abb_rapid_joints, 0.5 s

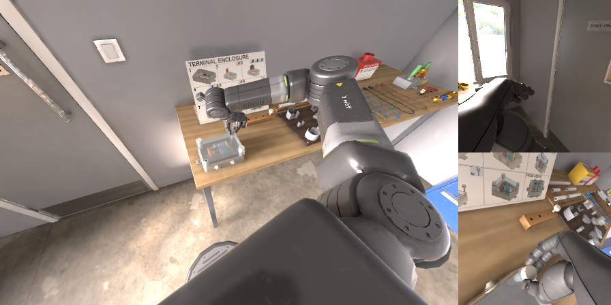R joints 97 48 -111 104 62 -97 130, 473 -326 89, 0 0 -100, 29 -96 0, 17, tips 16 29 125, 25 62 126, 6 59 125, -10 43 56, -22 42 51. L joints 76 122 -30 139 76 -71 102, 294 444 448, 74 -9 -66, -40 -86 -33, 96, tips 15 12 123, 21 -106 124, 4 -106 125, -13 -107 122, -28 -104 102. Torso joints 347. Base. Head -32 50. Camera 59 -41 553, 53 -34 -78, -54 -84 1
T_ROB_R: MoveAbsJ [97.4,48.4,-110.7,103.8,62.1,-97.4,129.7], vmax, fine, tool0;
T_ROB_R: g_MoveTo 16.6;
T_ROB_R: Set_thumb [15.7,28.9,124.6];
T_ROB_R: Set_index [24.7,61.5,125.7];
T_ROB_R: Set_middle [6.0,59.4,125.0];
T_ROB_R: Set_ring [-10.0,43.3,55.7];
T_ROB_R: Set_little [-21.9,41.8,50.5];
T_ROB_L: MoveAbsJ [76.3,121.9,-29.8,139.2,75.5,-71.1,102.0], vmax, fine, tool0;
T_ROB_L: g_MoveTo 96.0;
T_ROB_L: Set_thumb [15.0,12.0,123.1];
T_ROB_L: Set_index [21.1,-105.6,124.2];
T_ROB_L: Set_middle [4.0,-106.2,125.3];
T_ROB_L: Set_ring [-12.6,-106.9,121.5];
T_ROB_L: Set_little [-28.2,-104.4,102.2];
Set_torso [346.5];
Set_base [0.0,0.0,0.0];
Set_head [-32.3,50.5];

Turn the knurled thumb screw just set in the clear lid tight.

T_ROB_R: MoveAbsJ [98.6,50.7,-112.6,106.9,58.6,-92.8,123.4], vmax, fine, tool0;
T_ROB_R: g_MoveTo 19.6;
T_ROB_R: Set_thumb [15.6,26.8,124.7];
T_ROB_R: Set_index [24.6,63.8,125.9];
T_ROB_R: Set_middle [5.5,61.4,124.5];
T_ROB_R: Set_ring [-10.3,42.7,55.8];
T_ROB_R: Set_little [-21.5,41.8,50.5];
T_ROB_L: MoveAbsJ [76.5,122.0,-30.2,139.4,75.3,-70.9,102.2], vmax, fine, tool0;
Set_torso [347.9];
Set_base [0.1,-0.2,0.0];
